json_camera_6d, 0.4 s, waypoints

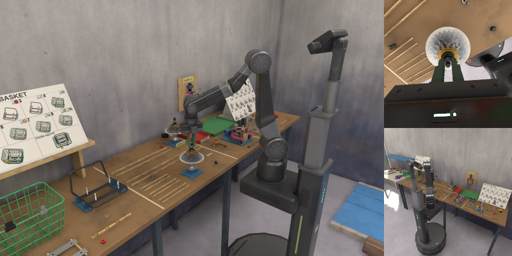R -2 84 1482, 1 93 37, 92 -16 35, 14. Base. Camera 812, -1 -93 -38
{"arm": {"position": [-0.002, 0.084, 1.482], "rotation": [-0.387, -0.341, 0.857, 0.922, -0.157, 0.354], "gripper": 0.014}, "base": [0.000, 0.000, 0.000]}

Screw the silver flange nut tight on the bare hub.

{"arm": {"position": [-0.002, 0.085, 1.483], "rotation": [0.514, -0.334, 0.790, 0.857, 0.183, -0.481], "gripper": 0.006}, "base": [0.000, 0.000, 0.000]}
